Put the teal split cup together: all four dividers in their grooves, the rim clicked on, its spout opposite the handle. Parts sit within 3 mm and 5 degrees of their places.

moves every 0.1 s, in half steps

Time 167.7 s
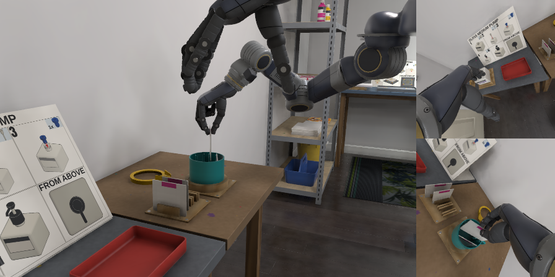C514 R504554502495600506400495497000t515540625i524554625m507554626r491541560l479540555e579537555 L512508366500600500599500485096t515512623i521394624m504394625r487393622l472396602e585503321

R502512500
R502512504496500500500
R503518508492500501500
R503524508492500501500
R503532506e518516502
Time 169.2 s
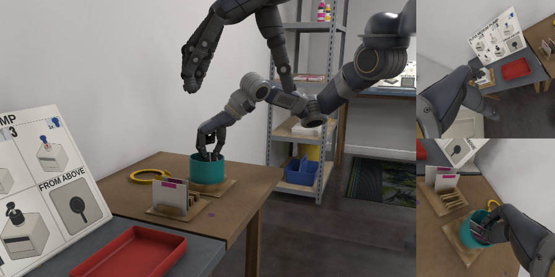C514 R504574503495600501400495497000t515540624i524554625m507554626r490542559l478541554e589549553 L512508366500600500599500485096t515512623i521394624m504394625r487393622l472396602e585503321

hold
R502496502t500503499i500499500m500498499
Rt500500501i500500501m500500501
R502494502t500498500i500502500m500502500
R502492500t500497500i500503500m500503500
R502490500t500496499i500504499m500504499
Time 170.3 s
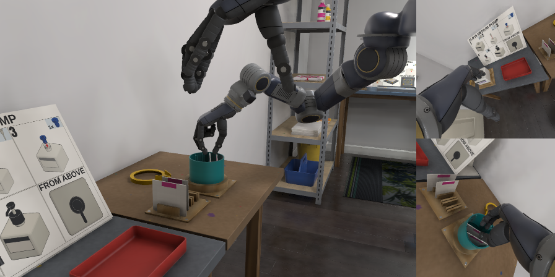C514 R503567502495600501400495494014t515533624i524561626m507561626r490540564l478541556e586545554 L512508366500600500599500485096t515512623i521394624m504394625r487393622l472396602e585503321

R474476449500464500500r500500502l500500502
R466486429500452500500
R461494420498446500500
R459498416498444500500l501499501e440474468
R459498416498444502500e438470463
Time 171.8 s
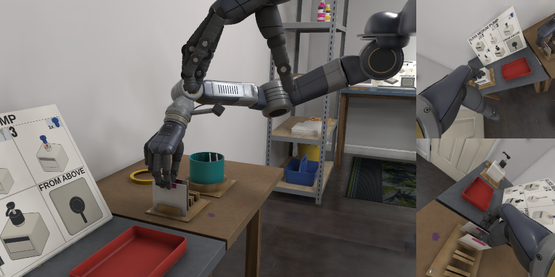C514 R479575455498600494459493409014t515533624i524561626m507561626r490540566l478539560e553535524 L512508366500600500599500485096t515512623i521394624m504394625r487393622l472396602e585503321

R502502502
hold
hold
hold
Rt500503500i500495500m500495500
Rt500504500i500494500m500494500
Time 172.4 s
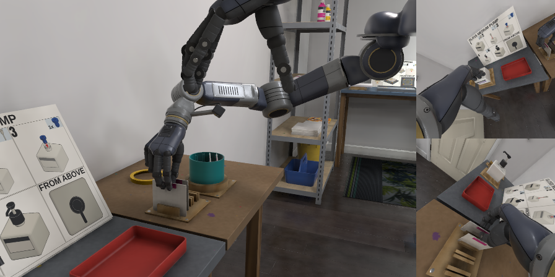C514 R479575455498600494459494409010t515534624i524559626m507559626r490540566l478539560e553535524 L512508366500600500599500485096t515512623i521394624m504394625r487393622l472396602e585503321

Rt500504500i499494500m500494500
Rt500504500i499494499m500494499
Rt500504500i500494499m500494499
Rt500504500i500496500
Rt500501500i499500500m499500500
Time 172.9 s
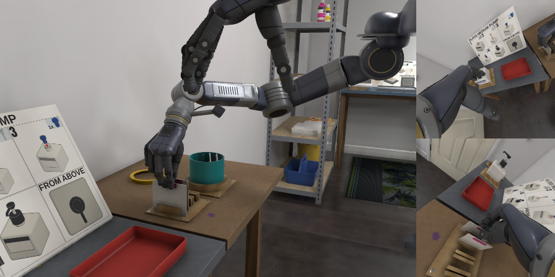C514 R479575455498600494459494409000t515538625i524552626m507552625r490540566l478539560e553535524 L512508366500600500599500485096t515512623i521394624m504394625r487393622l472396602e585503321

Rt501505498i499499499m499499499r500500498l501500498
R502496502r500500497
R502478502t501506498i500497499m500496499l501500497e494484503
R502454502t500505499i500496499r500500497l501500497e491472507
R502430502
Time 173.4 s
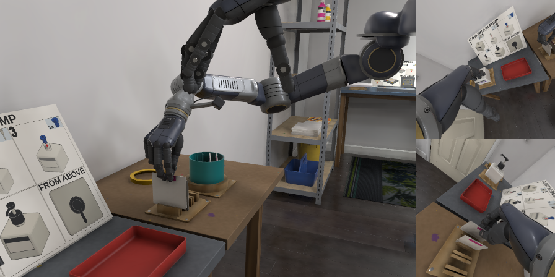C514 R479569455498600494459494409000t515538624i524552625m506552626r490540562l479539556e552532525 L512508366500600500599500485096t515512623i521394624m504394625r487393622l472396602e585503321

R504414502r500501498l500501498
R505406508500504500500
R510412519500512500500
R521438546500530500500i499498499r500501499e516476551
R530468569502546502500
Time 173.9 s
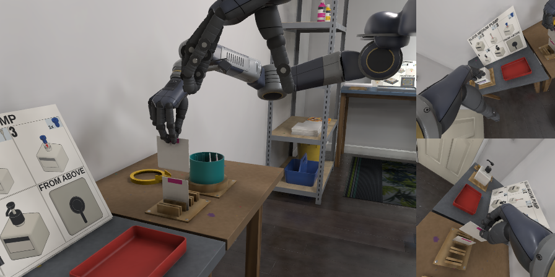C514 R482548461496600495445494417000t515538625i524552625m507552626r490541561l479540555e551523532 L512508366500600500599500485096t515512623i521394624m504394625r487393622l472396602e585503321

R535488581502552502500
R537498580502552500500
R535502579502554500500
R533500577502554502500e546504549
R535500577502552502500e545500545
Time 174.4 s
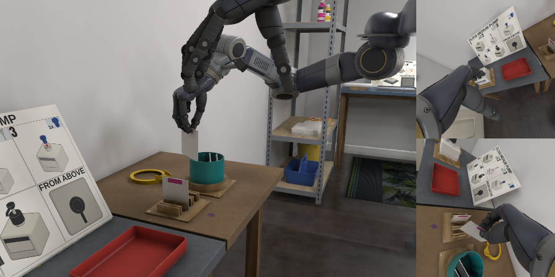C514 R491548483493600500411493454000t515538625i524552625m507552626r490541560l479540555e565526549 L512508366500600500599500485096t515512623i521394624m504394625r487393622l472396602e585503321

R535500577502552500500e543500540
R532502575502552500500e536502530
R530502569502548500500e531502525
R524506554502536500500
R516508536502524500500
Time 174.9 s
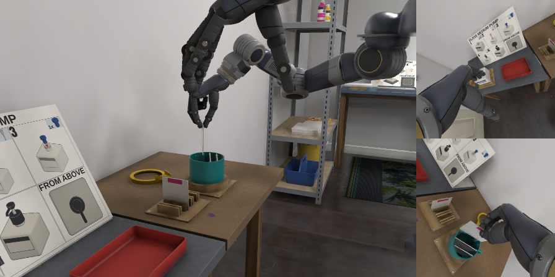C514 R498549501493600504400493494000t515538625i524552625m507552626r490541560l479540555e575527558 L512508366500600500599500485096t515512623i521394624m504394625r487393622l472396602e585503321

R508510519502512500500
R503510506
R502508500
hold
hold
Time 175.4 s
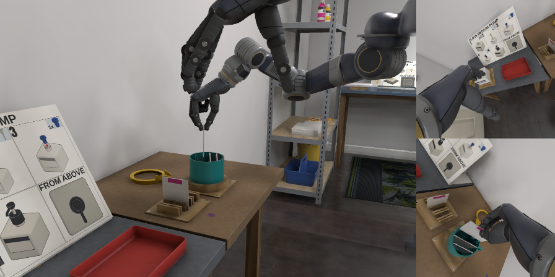C514 R499551502493600505400493497000t515538625i524552625m507552626r490541560l479540555e577528558 L512508366500600500599500485096t515512623i521394624m504394625r487393622l472396602e585503321

hold
R502502500504500498500
R500506498506500497500
R500510498504498498500
R502512498
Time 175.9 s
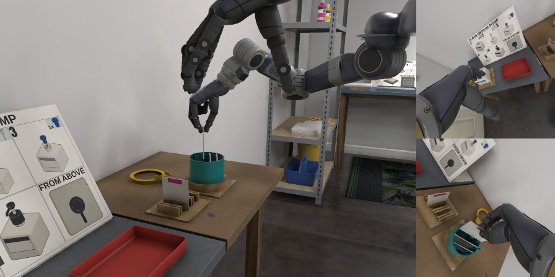C514 R498553502495600508400495496000t515538625i524552625m507552626r490541560l479540555e575528557 L512508366500600500599500485096t515512623i521394624m504394625r487393622l472396602e585503321

R502512498500500500500
R502512498
R502512500498500500500
R502512504496500500500
R503516508494500501500
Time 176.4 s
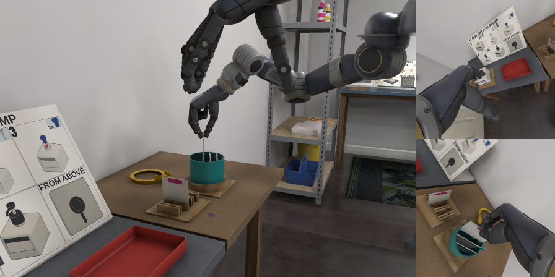C514 R498556502495600506400495496000t515538625i524552625m506552626r490541560l479540555e576530557 L512508366500600500599500485096t515512623i521394624m504394625r487393622l472396602e585503321

R503522510492500501500
R503532506e516518502
R502540504e514516500
R502542502
R502542500
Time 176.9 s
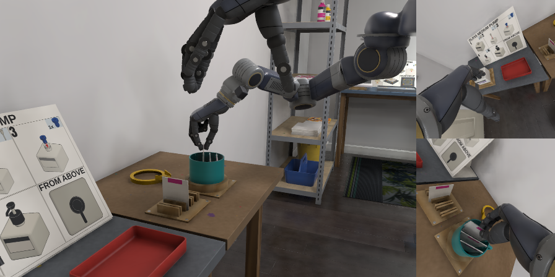C514 R498566503495600503400495496000t515538625i524552625m507552626r490541560l479540555e581536557 L512508366500600500599500485096t515512623i521394624m504394625r487393622l472396602e585503321

R502540500
R502536502
R502526502
R502514502
R502504500
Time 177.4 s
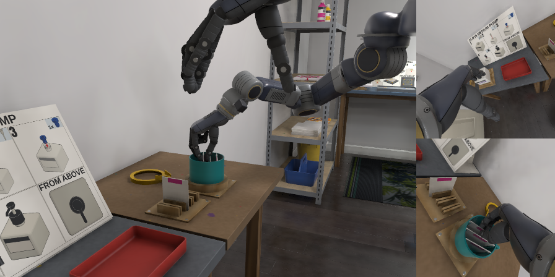C514 R498574503495600503400495496000t515538625i524552625m507552626r490541560l479540555e584541556 L512508366500600500599500485096t515512623i521394624m504394625r487393622l472396602e585503321

R502500500
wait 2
Rt500503499i500499500m500498499
R502496502t500501500i500499500m500499500
R502494502t500498500i500501500m500502500
R502492502t500497500i500503500m500503500
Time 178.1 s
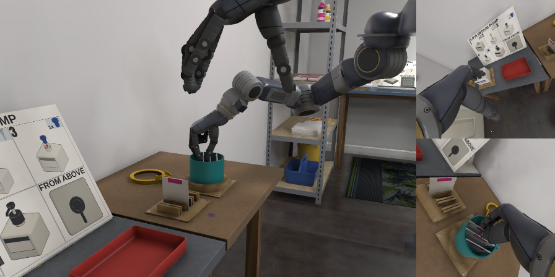C514 R498573503495600503400495496000t515537625i524553625m507552626r490541560l479540555e584540556 L512508366500600500599500485096t515512623i521394624m504394625r487393622l472396602e585503321

R502488500t500496500i500505500m500504500
R502486500t500494500i500507500m500509500r500500501l500500501
R502480500t500497500i500506500m500507500r500499503l500499502
R502474498500498498500r500499504l501499503e489480505
R497470488498490500500r500499503e484476504
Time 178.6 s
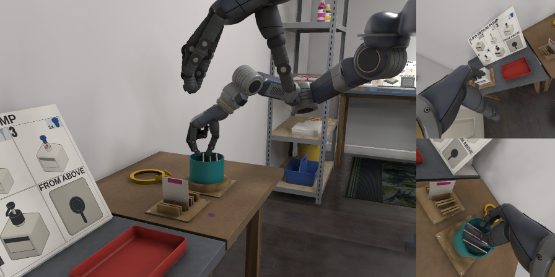C514 R498569502495600503400495496014t515532625i524560625m507561626r490540563l479539557e582538557 L512508366500600500599500485096t515512623i521394624m504394625r487393622l472396602e585503321

R491468475498480500500r500500502l500500502
R485476455500466500500r500500502l500500502
R477486440498454500500m500500499
R474494432498448500500
R474498430498444500500
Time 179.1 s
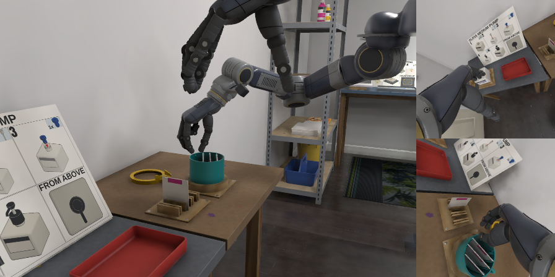C514 R493564489495600500408495462014t515532625i524561625m507561625r490540566l479539559e574533554 L512508366500600500599500485096t515512623i521394624m504394625r487393622l472396602e585503321

R474498430498444500500
R474498430496446500500e451486461
R474500430496446500500
R474504430498446500500
R477520434498448502500
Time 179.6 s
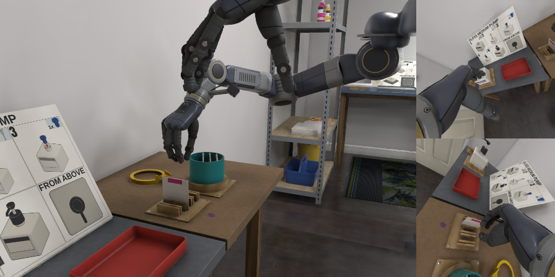C514 R485564469497600496439495421014t515532625i524561625m507561625r490540566l479539559e560530541 L512508366500600500599500485096t515512623i521394624m504394625r487393622l472396602e585503321

R480536444496454502500
R488542467498472500500
R497538488500488502500
R502528500500498502500
R504516504
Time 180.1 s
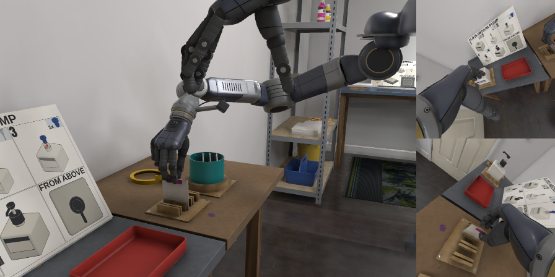C514 R482574461498600494459494409014t515532625i524561625m507562625r490540566l479539559e555534531 L512508366500600500599500485096t515512623i521394624m504394625r487393622l472396602e585503321

R502506504
hold
R502500500
hold
hold
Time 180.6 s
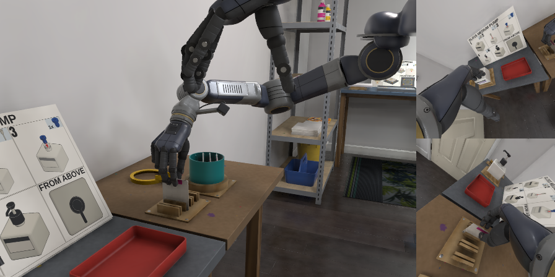C514 R482575461498600494458494409014t515532625i524561625m507562625r490540566l479539559e555534531 L512508366500600500599500485096t515512623i521394624m504394625r487393622l472396602e585503321

hold
Rt500506500i500495500m500496500
hold
Rt500506500i500495500m500496500
Rt500506500i500494500m500495500
Rt500506499i500495500
